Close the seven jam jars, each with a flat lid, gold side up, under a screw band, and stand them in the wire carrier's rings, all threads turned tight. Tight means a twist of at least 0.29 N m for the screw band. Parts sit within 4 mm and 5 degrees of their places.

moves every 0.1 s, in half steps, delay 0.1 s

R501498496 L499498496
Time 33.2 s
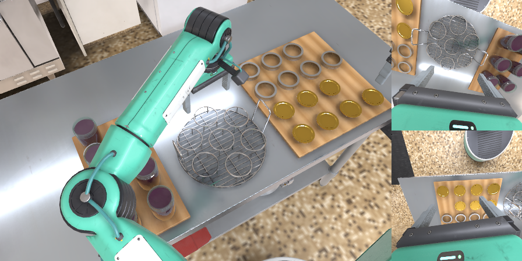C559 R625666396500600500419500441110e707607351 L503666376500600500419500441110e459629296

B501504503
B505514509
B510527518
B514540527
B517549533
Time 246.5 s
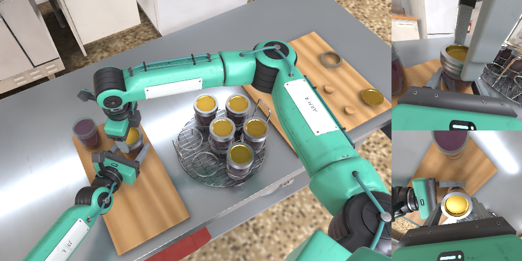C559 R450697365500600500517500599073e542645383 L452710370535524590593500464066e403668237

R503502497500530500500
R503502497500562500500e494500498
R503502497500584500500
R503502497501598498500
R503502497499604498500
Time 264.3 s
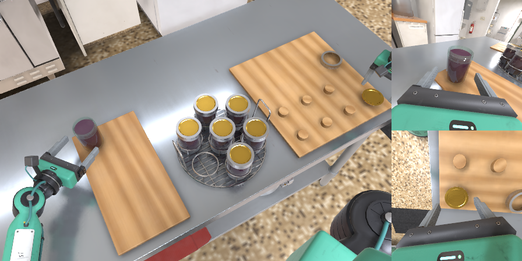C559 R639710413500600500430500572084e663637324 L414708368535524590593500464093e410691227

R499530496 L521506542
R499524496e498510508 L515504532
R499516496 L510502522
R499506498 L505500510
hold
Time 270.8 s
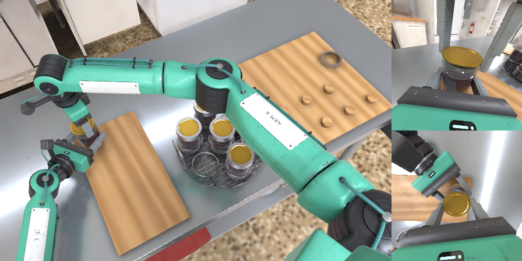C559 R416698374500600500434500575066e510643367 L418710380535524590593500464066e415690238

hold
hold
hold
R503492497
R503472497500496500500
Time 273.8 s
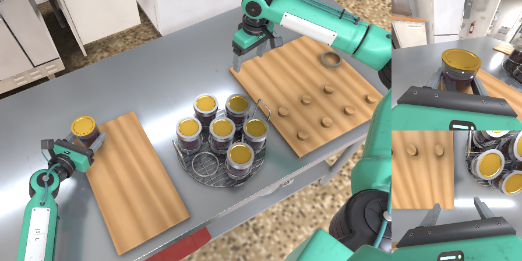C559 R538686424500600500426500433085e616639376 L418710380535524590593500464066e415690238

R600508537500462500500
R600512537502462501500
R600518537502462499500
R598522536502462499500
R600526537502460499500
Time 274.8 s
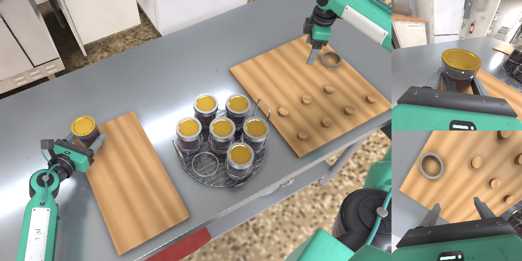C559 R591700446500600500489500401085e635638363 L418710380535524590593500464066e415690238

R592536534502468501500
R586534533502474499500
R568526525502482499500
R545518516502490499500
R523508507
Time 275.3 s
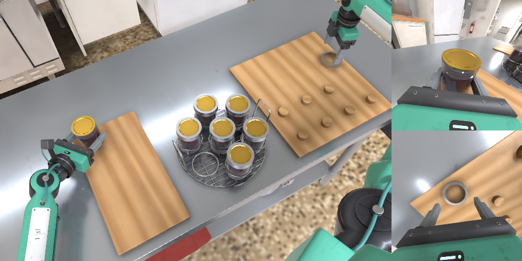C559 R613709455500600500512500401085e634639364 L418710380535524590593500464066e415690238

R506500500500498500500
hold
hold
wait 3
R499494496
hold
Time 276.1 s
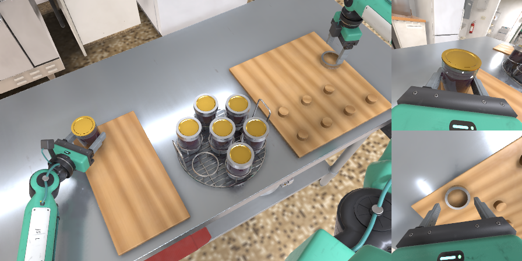C559 R615710456500600500514500401085e633639365 L418710380535524590593500464066e415690238

hold
hold
R501510496
R501526496
R501534496
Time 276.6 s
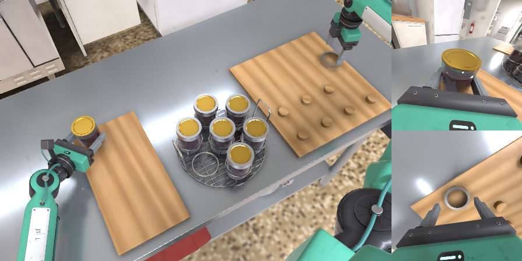C559 R615712456500600500514500401085e633639365 L418710380535524590593500464066e415690238

R501534496
R499528496
R499520496
hold
R501500496
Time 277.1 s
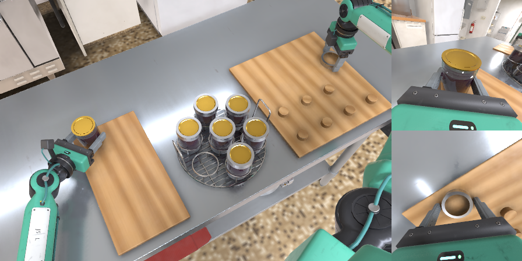C559 R615720456500600500514500401085e631640366 L418710380535524590593500464066e415690238

hold
R501496496500500500475
hold
R501496498
hold
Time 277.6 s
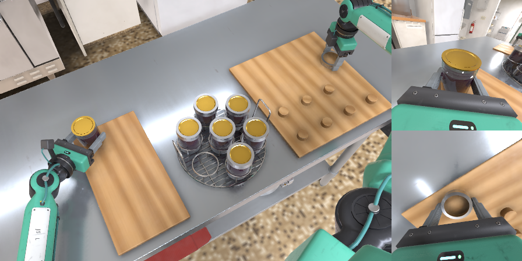C559 R615720456500600500514500401073e631641366 L418710380535524590593500464066e415690238

R499484496
R499462496502496501500
R485446489502488501500
R455440476500482500500
R431442464501474498500
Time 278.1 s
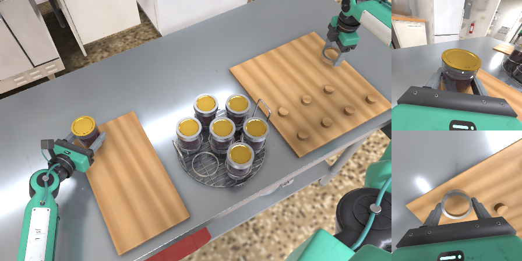C559 R614714455500600500518500402073e633639364 L418710380535524590593500464066e415690238

R417448456500468500500
R413452455500464500500
R413456457500462500500
R411458456498462499500
R411458454498462501500
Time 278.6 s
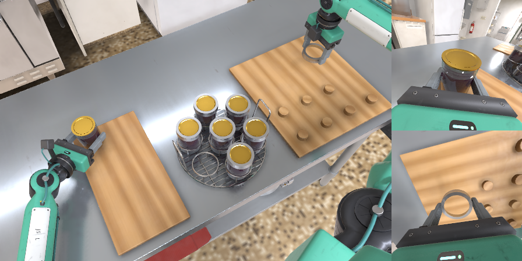C559 R590700444500600501549500413073e637637362 L418710380535524590593500464066e416690238

R410460454499462502500
R410464454500462500500
R408468453500462500500
R407472455500462500500
R408476453500462500500
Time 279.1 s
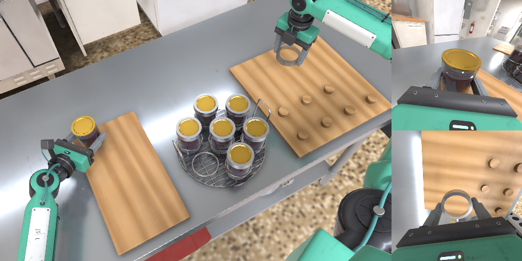C559 R565690432500600500577500436073e633638365 L418710380535524590593500464066e415690238

R406480452500460500500
R406484452499462502500e454506534
R404488452499462502500e450506535
R406492452500462500500e443506535
R406494452500462500500
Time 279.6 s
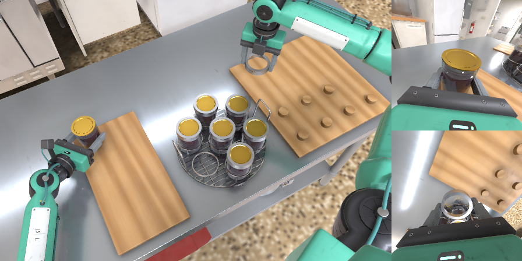C559 R539687420500600500595500467073e622640372 L418710380535524590593500464066e416690238

R406496452500462500500
R406498452500462500500
R406498452500462500500
R406496452500462500500
R404496452502462501500e419504526
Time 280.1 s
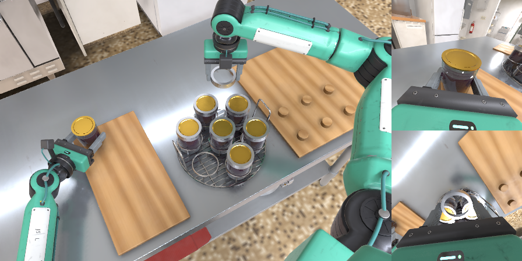C559 R513687407500600500600500503073e605643381 L418710380535524590593500464066e415690238

R404496452501462502500
R406496452499462502500
R404498452500462500500
R403498454500462500500
R405496454500462500500
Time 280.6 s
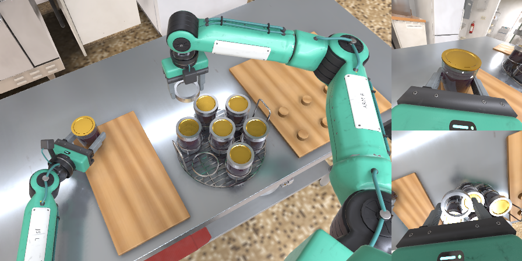C559 R487687395500600500592500538073e582644386 L418710380535524590593500464066e415690238

R406496452501462502500e401500501
R406498452501464502500e407496497
R404498452502462501500e402498491
R404496452500462500500e398498486
R406496452500462500500e401496480
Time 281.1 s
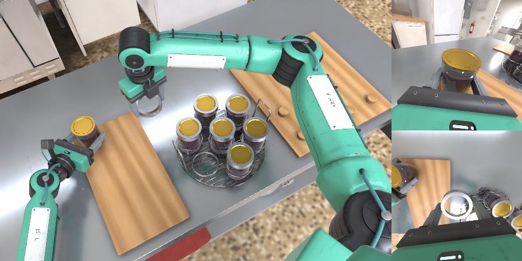C559 R461687383500600500573500569073e556644386 L418710380535524590593500464066e415690238

R406496452501464502500
R406496452501466502500
R411498456500472500500
R424498462500480500500
R442498470501486502500
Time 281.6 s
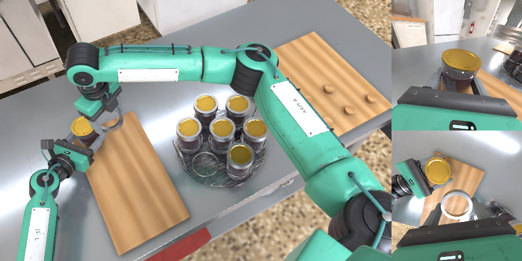C559 R436686371501600499549500587073e531643379 L418710380535524590593500464066e415690238

R467496479501492502500
R488496490
hold
hold
hold
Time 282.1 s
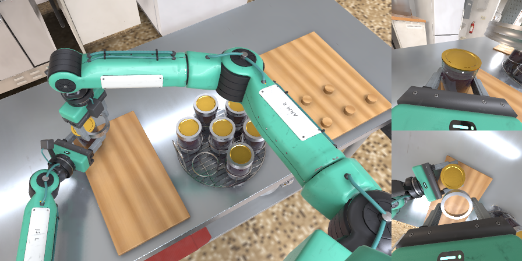C559 R429686368500600500544500590073e522643375 L418710380535524590593500464066e415690238

hold
R502500499
hold
R503500497
hold
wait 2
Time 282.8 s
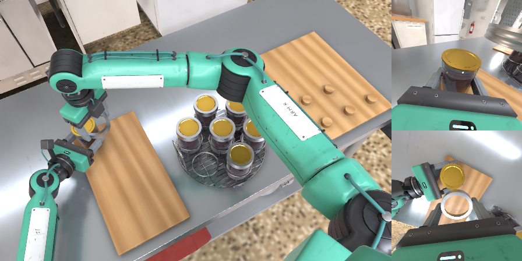C559 R430687368500600500545500590073e523643375 L418710380535524590593500464066e415690238

R484502505503500505500
R466508515504500507500
R452516521505500510500e468500482
R449522524507500512500
R459524519509500513500
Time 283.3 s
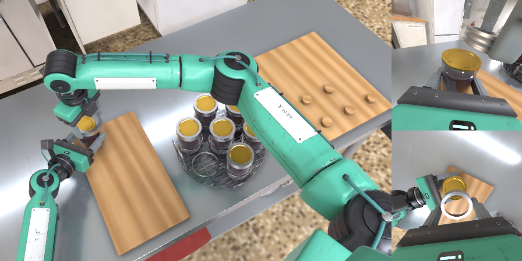C559 R422690372494600503544500590073e519643373 L418710380535524590593500464066e415690238

R476524511507500512500
R491518503
R498510499
R498504499
R496502499
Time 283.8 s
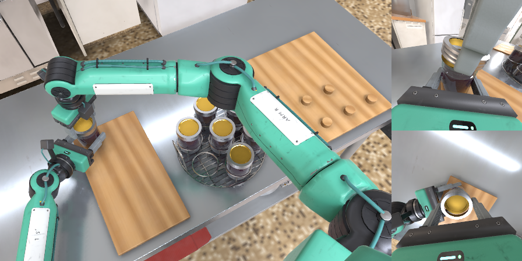C559 R417695374488599506544500590073e517646372 L418710380535524590593500464066e415690238

R496502499501500498500
R498502499497500495500
R498502499496500493500
R501502498495500490500
R501504496493500488500
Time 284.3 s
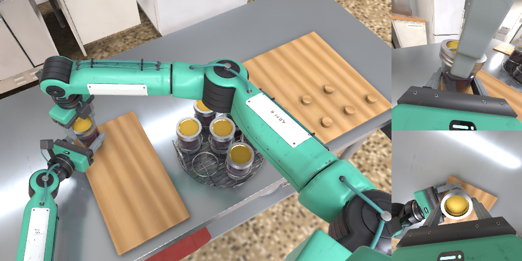C559 R416696374493600504544500590073e514646370 L418710380535524590593500464066e415690238

R503504497493500488500
R501502496
R503502497
hold
hold
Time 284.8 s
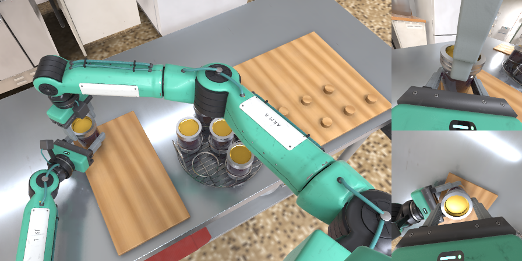C559 R416698374500600500544500590073e510646367 L418710380535524591593500464066e415690238

R501500498
hold
R501500498500504500500
R501500498500530500500
R501500498500560500500
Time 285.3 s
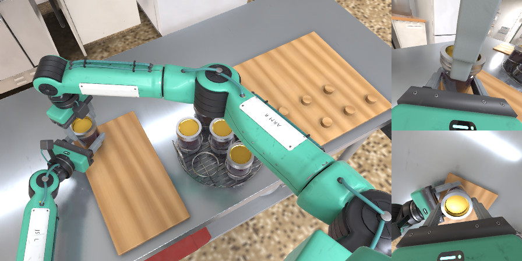C559 R416698374500600500548500588073e510646366 L418710380535524590593500464066e415690238

R501500498499584502500e493502496
R501500498499598502500
R501500498500602500500
R501500498500604500500
R502500499500604500500
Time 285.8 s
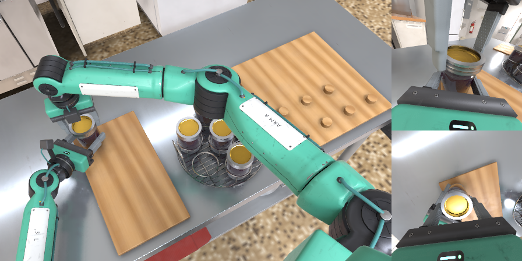C559 R416698374501600500597499524073e510647366 L418710380535524590593500464066e415690238

R502500499499604502500e497506497
R502500499499604502500
R501500498500606500500
R501500498500604500500
R501500496499602502500e495504496
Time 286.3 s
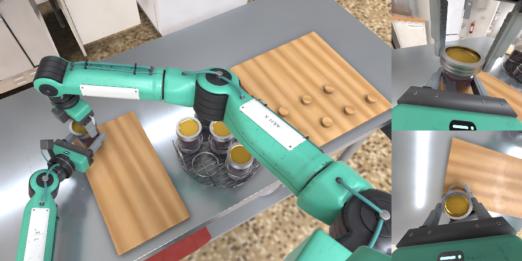C559 R416698374501600500574500433073e510649366 L418710380535524590593500464066e415690238

R503500497499604502500
R502500499498604501500
R501500498498602501500
R501500496500602500500
R501500496500604500500e492504493
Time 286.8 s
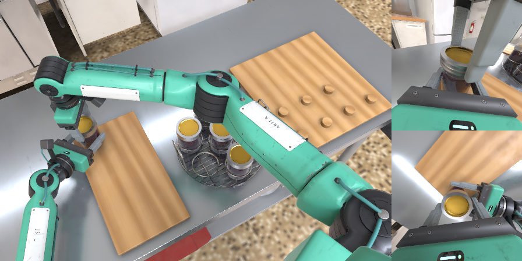C559 R416698374500600500487500401073e510651366 L418710380535524590593500464066e415690238

R501498496499604502500
R501498496498604501500
R501498496498602501500
R501498496499602502500
R501498496499604502500e495506494
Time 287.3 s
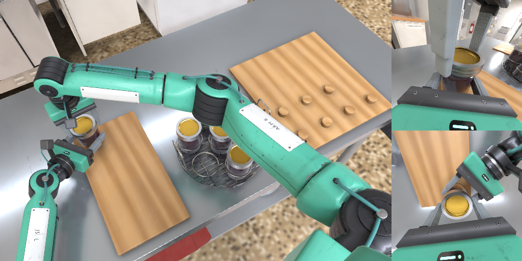C559 R416699374500600501411501454073e509653365 L418710380535524590593500464066e415690238

R501498498499604502500
R501498498499604502500
R501498498499604502500
R501498498499602502500e492506493
R501498498499602502500
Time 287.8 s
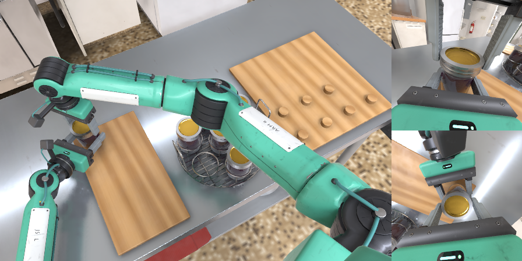C559 R416699374501600500412501548073e509655364 L418710380535524590593500464066e415690238

R501498498499602502500
R501498496499592502500
R501498496499574502510
R501498496500542500509
R501498498500514500500
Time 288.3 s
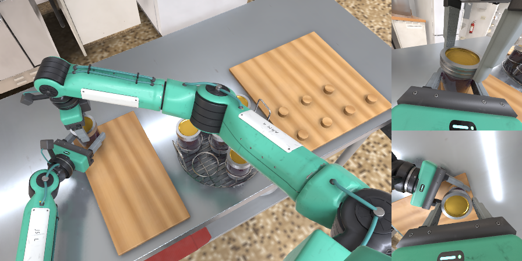C559 R416699374500600500474500596083e508658363 L418710380535524590593500464066e415690238

hold
R502498499501496502500
R503498497501470502500e497488503
R503496497500442500500
R502496499500418500500
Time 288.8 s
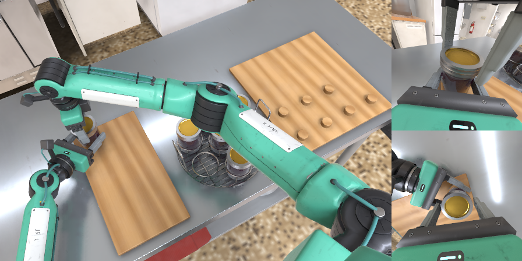C559 R416699374500600500462500592082e508658363 L418710380535524590593500464066e415690238

R502498499500406500500
R502496499500400500500
R503496497500400500500
R503498497502400501500e496486501
R502498499502400501500
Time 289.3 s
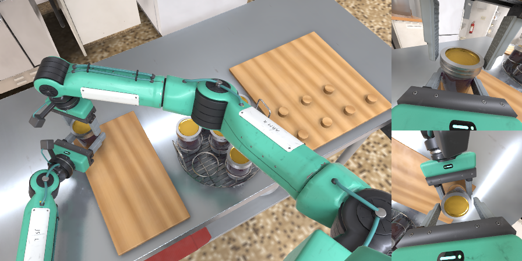C559 R416699374500600500404500528082e509656364 L418710380535524590593500464066e415690238

R502496499500400500500
R502496499500400500500
R503496497500398500500e492488498
R503498497500398500500
R502496499500400500500
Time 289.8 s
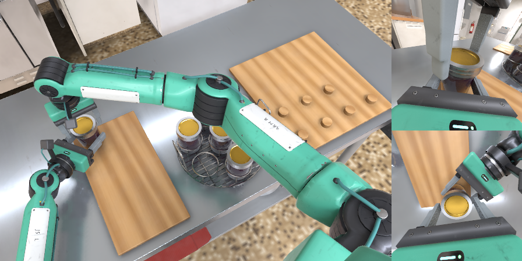C559 R416699374500600500416500446082e509653365 L418710380535524590593500464066e415690238

R501498498500400500500
R501498496500400500500e495488496
R503498497502402501500
R502496499501412502500
R502496499500428500500
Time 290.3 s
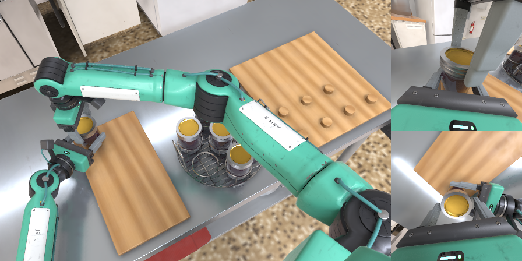C559 R416699374500600500502500400082e510650366 L418710380535524590593500464066e415690238

R503498497500458500500
R501498496
hold
R501496498500500500489
hold
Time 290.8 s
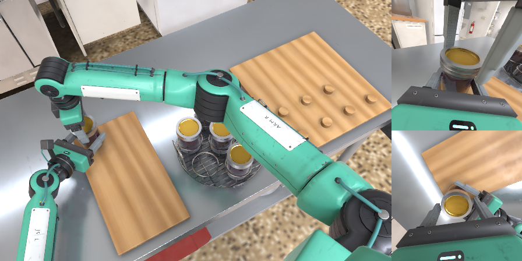C559 R416699374500600500528500404080e510650366 L418710380535524590593500464066e415690238

hold
R503496497500500500495
hold
hold
R503496497500506500500
R503498497500530500500
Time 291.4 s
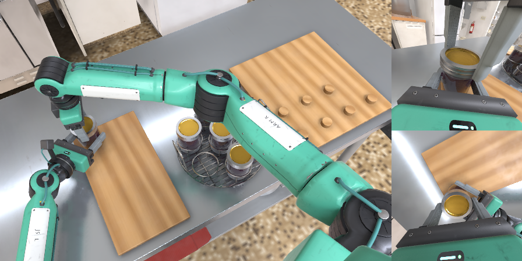C559 R416699374500600500528500404073e510650366 L418710380535524590593500464066e415690238

R503498497500560500500
R501498496500582500500e492500493
R501498496500596500500
R503498497498602499500
R503498497498604499500
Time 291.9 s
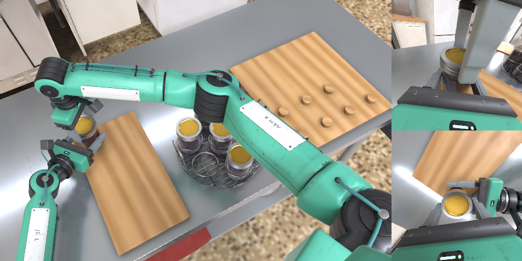C559 R416699374500600501470500405073e510651366 L418710380535524590593500464066e415690238

R503498497498604499500
R501498496498604499500e494504492
R501498496500602500500
R501498496500602500500
R503498497499602502500
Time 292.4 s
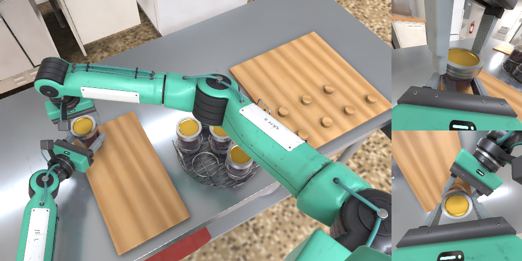C559 R416699374500600500404500471073e509653365 L418710380535524590593500464066e415690238

R503498497499602502500
R503496497498604501500e491502495
R501496496498602499500
R501496496500590500500
R501498498500576500500
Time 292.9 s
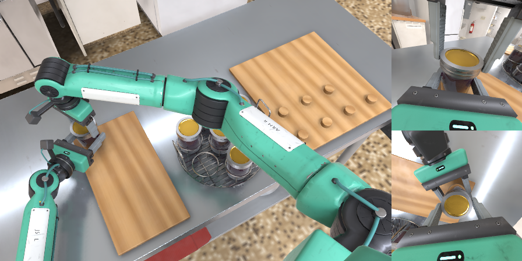C559 R416699374500600500421500561074e509655364 L418710379536524590593500463066e415690238

R502498499500548500500
hold
hold
hold
R502498499500504500490 L499496498502496501527
